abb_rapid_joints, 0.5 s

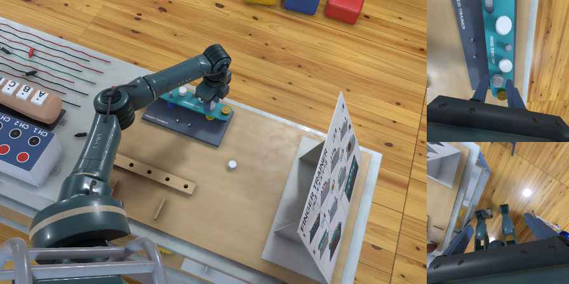R joints 118 37 -88 118 -61 96 -98, 335 -109 328, 0 0 -100, 0 -100 0, 110. L joints 60 67 -56 57 -104 89 -69, 459 602 99, 0 2 -100, 83 56 1, 35. Torso joints 358. Base. Camera 150 -115 1217, 21 45 -87, 95 -31 7
T_ROB_R: MoveAbsJ [118.0,37.4,-88.1,117.8,-61.3,95.9,-97.7], vmax, fine, tool0;
T_ROB_R: g_MoveTo 110.0;
T_ROB_L: MoveAbsJ [59.9,67.4,-55.5,57.1,-103.6,89.0,-69.4], vmax, fine, tool0;
T_ROB_L: g_MoveTo 34.8;
Set_torso [358.1];
Set_base [0.0,0.0,0.0];

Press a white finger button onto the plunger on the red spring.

T_ROB_L: MoveAbsJ [57.8,68.7,-55.5,73.0,-102.7,90.6,-55.0], vmax, fine, tool0;
T_ROB_L: g_MoveTo 39.8;
Set_base [0.0,-0.1,0.0];
